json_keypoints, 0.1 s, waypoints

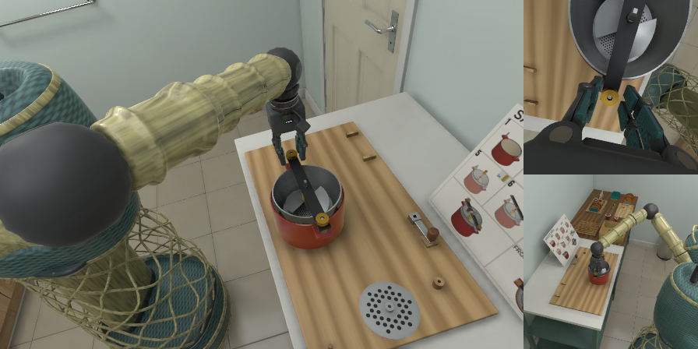R 657 100 173, 0 0 -100, -94 -33 0, 38. Camera 757 -513 747, -21 67 -72, 98 13 -16
{"arm": {"points": [657.5, 99.6, 293.0, 684.7, 109.7, 173.0, 629.8, 90.4, 173.1]}}

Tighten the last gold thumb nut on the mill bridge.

{"arm": {"points": [658.1, 100.0, 292.3, 673.0, 124.8, 172.3, 642.1, 75.5, 172.3]}}
